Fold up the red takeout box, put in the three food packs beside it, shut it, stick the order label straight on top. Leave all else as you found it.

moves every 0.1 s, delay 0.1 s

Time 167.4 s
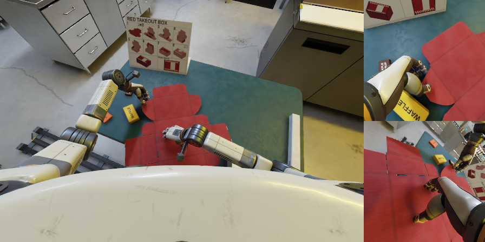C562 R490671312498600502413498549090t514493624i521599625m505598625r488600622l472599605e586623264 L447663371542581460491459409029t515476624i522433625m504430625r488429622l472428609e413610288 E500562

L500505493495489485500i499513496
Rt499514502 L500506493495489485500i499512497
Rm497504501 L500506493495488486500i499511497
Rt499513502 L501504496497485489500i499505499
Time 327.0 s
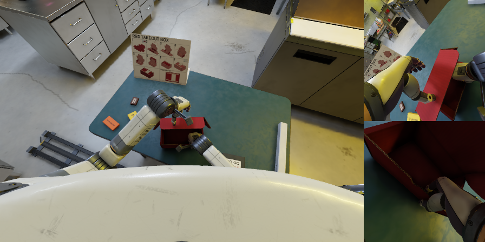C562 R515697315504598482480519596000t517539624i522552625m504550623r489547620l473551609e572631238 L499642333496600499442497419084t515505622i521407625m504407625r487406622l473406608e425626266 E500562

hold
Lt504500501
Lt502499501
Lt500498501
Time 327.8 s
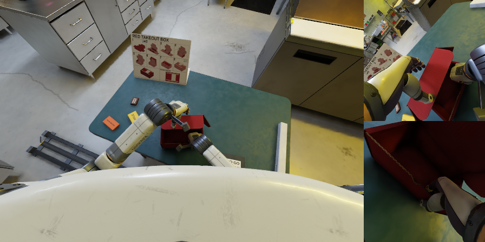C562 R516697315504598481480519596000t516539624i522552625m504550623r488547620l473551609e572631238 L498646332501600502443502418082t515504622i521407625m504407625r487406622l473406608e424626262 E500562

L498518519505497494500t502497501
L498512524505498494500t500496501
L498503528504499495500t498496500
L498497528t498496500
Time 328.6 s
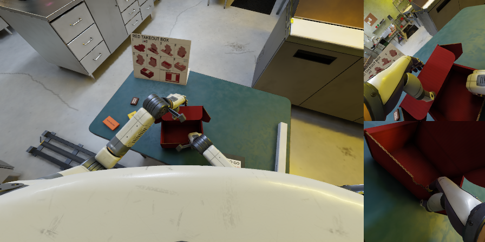C562 R516697315504598482480519596000t516539624i522552625m504550623r488547620l473551609e572631238 L498648349509599509447513416078t518500623i521407625m504407625r487406622l473406608e424624269 E500562

L500481511500502501500t498496500
Ri495484493m500498499 L500473498500503502500
L499468491500504503500t498498501
L495467489500504503500
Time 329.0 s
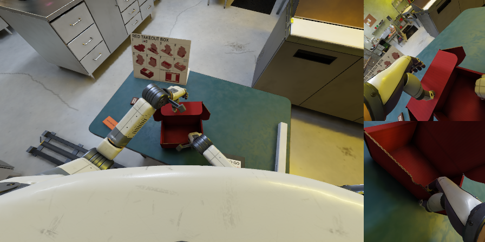C562 R516697315504598482480519596000t518538624i525551625m504550623r488546619l473550609e572631238 L497642352508599509445512417075t517497623i521407625m504407625r487406622l473406608e424623273 E500562

Rt497529487i493483492 L485469491499505503500t499501501
L478475494498505502500t499503500
L483484497
Ri497485492r501498499 Lt499503500
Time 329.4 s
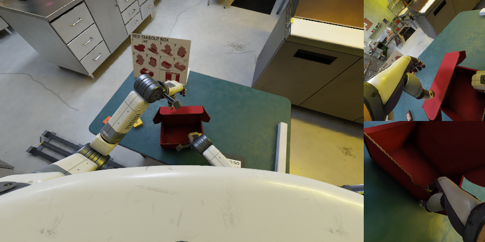C562 R515697315504598482480519596000t516538624i522552625m504550623r488546619l473551609e572631238 L492629348505600507440509421076t515498624i521407625m504407625r487406622l473406608e419619277 E500562

L500500501
Lt500501500
hold
hold
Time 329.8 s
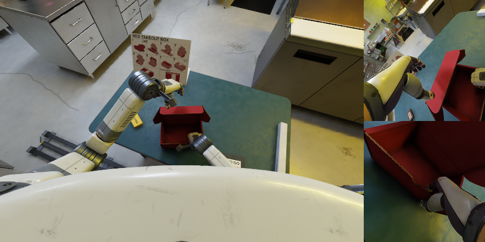C562 R515697315503598481480519596000t516539624i522552625m504550623r488546619l473550609e572631238 L491628348505600507439508421078t515500624i521407625m504407625r487406622l473406608e419619277 E500562

hold
L499500502
hold
hold
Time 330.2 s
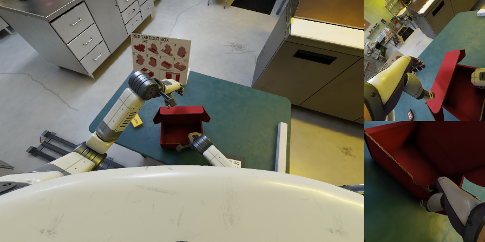C562 R515697315504598481480519596000t516539624i522552625m504550623r488546619l473550609e572631238 L491628348505600507439508421078t515500624i521407625m504407625r487406622l473406608e419619277 E500562

L500501501
hold
Rt499525489i498485494r500499499 L500501501t500502500i500498500m500498500r500498500l499497499
R501503499t499512496i499493497m500499499r500499500 L484501501500503500500t500505500i500494500m500495500r500494500l499494497
R501499499t500499500i499501500m500501500r500501500 L461502502499506501500t500505500m500495500
R500497498t499498500i499503500m500503500r500503500l500503500 L441503503499507502500
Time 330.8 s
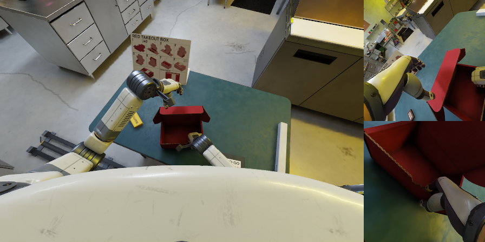C562 R515697314504598481480519596000t517538624i523553625m504551623r488547620l473550609e571631237 L485629348505600506436508423087t515504624i521402625m504402625r487401622l473404606e413617275 E500562

R499494499t499496500i500504500m500505500r500504500l499505500 L435503503498508501500
R498479499500501500500t499488500i500512500m500514501r500518501l499519500 L436505503498508501500
R499460499500502500500t499476500i499525500m500522502r500529502l499525501e504499500 L438508504498508501500
R502445499500502500500t499474500m500526502r500532502l499525501 L441516508499508502500
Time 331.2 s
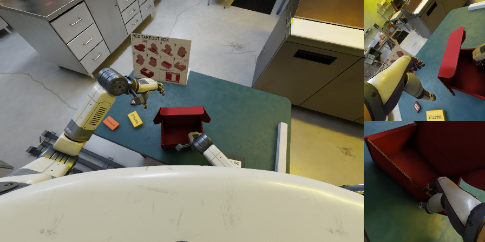C562 R515692314504598481481519596015t516530625i522561625m504560624r488558620l471562609e573630237 L464630349504600504430505429089t515505624i521401625m504401625r487401622l473404606e400612271 E500562

R504442500501502500500i499520500m500517501l500518500 L443523512499507502500
R517449500504499501500m500512500r499511500l502509499 L446530516499506501500
R534462500508494502500m500506500l502505499 L448532517499506501500
R550475500512490503500l501504499 L451535516499506501500
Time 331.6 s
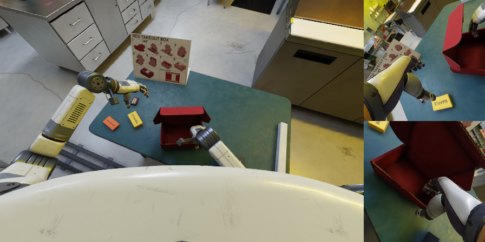C562 R521670314503599486480514597061t515508625i521585626m504584625r487585622l473585609e581629235 L441640354502600502423503437089t515505624i521401625m504401625r487401622l473404606e389605265 E500562

R557481501514488504500l500503500 L453536516499506502500
R555481504514487505500t500501500 L462542513499506502500
R549477508513485505500 L473551510499506502500
R537472514511483505500 L487544504499505501500
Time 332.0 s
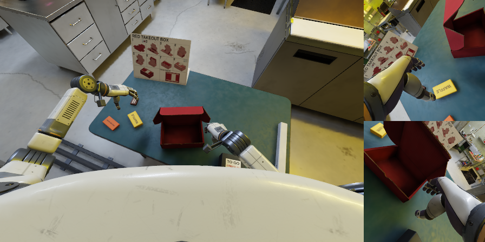C562 R539663316498600502465497594062t515508625i521585626m504585625r487586622l473588609e599620230 L426653359501600500418501442089t515505624i521401625m504401625r487401622l473404606e388604267 E500562

R525468519508481504500 L496523502500503501500
R517466523506480504500 L499505501
R512464525505480504500
R507462530505481504500
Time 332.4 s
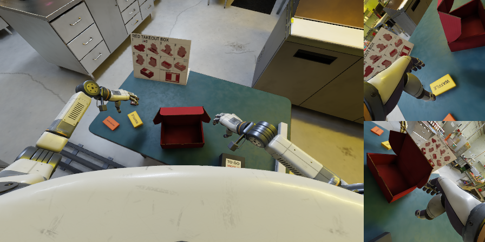C562 R548650324490599512441484579062t515508625i521585626m504585625r487586622l473588609e624599240 L424662359500600500416500445089t515505624i521401625m504401625r487401622l473404606e391606269 E500562

R501459536505483504500
R494460540504486504500
R489461542502489503500
R486462543502491503500
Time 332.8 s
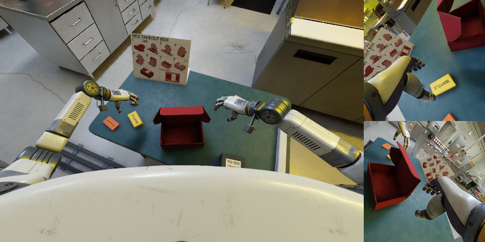C562 R548636337484598515429478566062t515508625i521585626m504585625r487586622l473588609e629591252 L424662359500600500416500445089t515505624i521401625m504401625r487401622l473404606e391606269 E500562

R485463543502492502500
R488472532502494502500
R493486516
hold
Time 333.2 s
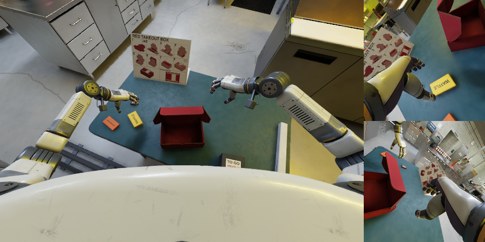C562 R542624351480597515423474559062t515508625i521585626m504585625r487586622l473588609e623593268 L424662359500600500416500445089t515505624i521401625m504401625r487401622l473404606e391606268 E500562

hold
hold
hold
R500501501 L500502500
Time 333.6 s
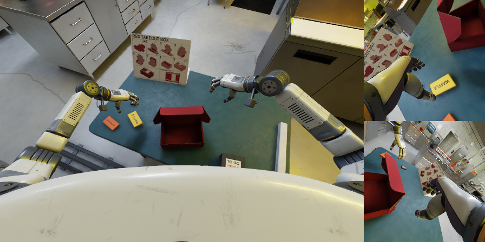C562 R542624351480597516423474559062t515508625i521585626m504585625r487586622l473588609e623593268 L424662360500600500416500445089t515505624i521401625m504401625r487401622l473404606e391606269 E500562

R500506500e500505500 L500506500e502507500
R500514500e500513500 L500514500e502515500
R500523499e500521500 L500522500e501522500
R501529500e499525499 L500529500e501525500
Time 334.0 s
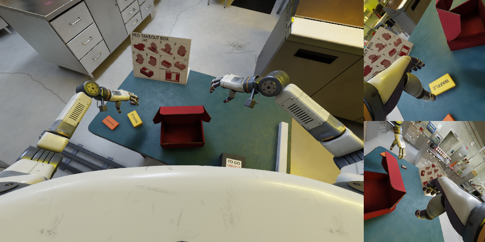C562 R542624351480597516423474559062t515508625i521585626m504585625r487586622l473588609e623593268 L424663359500600500416500445089t515505624i521401625m504401625r487401622l473404606e392607269 E500562

R500529501e499526499 L500529500e501525500
R500526501e499524500 L500526500e501524500
R500522500e500523501 L500522500e500523500
R500522499e500523500 L500522500e500523500
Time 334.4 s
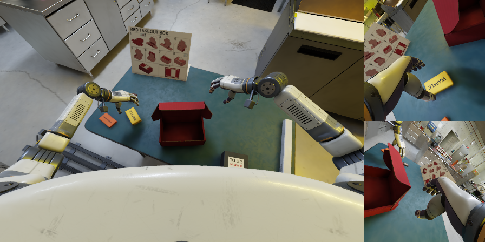C562 R542626351480597516423474559062t515508625i521585626m504585625r487586622l473588609e623593267 L424664359500600500416500445089t515505624i521401625m504401625r487401622l473404606e392606269 E500562

R500522499e500523500 L500522500e500523500
R500521500e500522501 L500520500e499522500
R500514500e501518502 L500513500e498519500
R500505500 Le498510500
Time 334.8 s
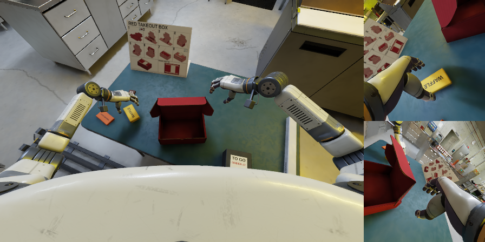C562 R542625351480597516423474559062t515508625i521585626m504585625r487586622l473588609e623593268 L424663359500600500416500445089t515505624i521401625m504401625r487401622l473404606e392607269 E500562

hold
hold
L500501500
hold
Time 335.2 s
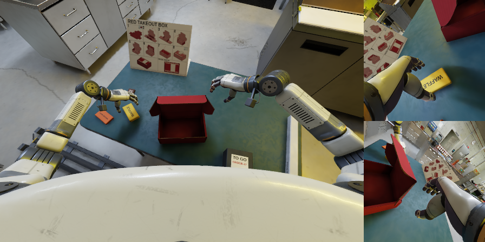C562 R542623351480597516423474559062t515508625i521585626m504585625r487586622l473588609e623593268 L424662359500600500416500445089t515505624i521401625m504401625r487401622l473404606e392607269 E500562

L500504500t500494500i500506500m500506500r500506500l500506503
L500520499t500487500i500512500m500512500r500512500l500512503
L500537498500499500500i500512500m500512500r500512500l500512502
L500539498t500488500i500512500m500512500r500512500l500506501
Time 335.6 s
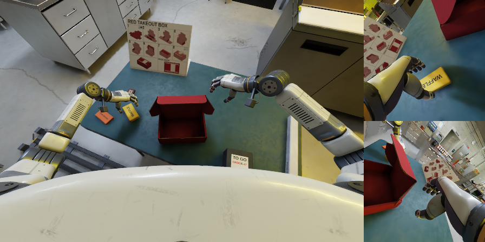C562 R542624351480597516423474559062t515508625i521585626m504585625r487586622l473588609e623593268 L424666359500600500416500445072t515497624i521409625m504409625r487409622l473413609e392607269 E500562

L500528499t500497500i500502500m500501500r500506500
L500513500500500500500t500492500i500504500m500502500r500505500l499500500
Lt500489500i500505500m500502500r500505500l500504500
L500501500
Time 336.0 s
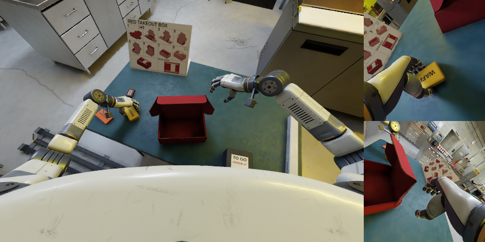C562 R542624351480597516423474559062t515508625i521585626m504585625r487586622l473588609e623593268 L424676359500600500417500444057t515488625i521416625m504416625r487417622l473417609e396610269 E500562

Lt500491499i500506499m500504499r500502500l500503500
Lt500491499i500506500l500502500
hold
Lt500490499m500502500l500499500
Ll500499500
hold
L500497500
L500478500
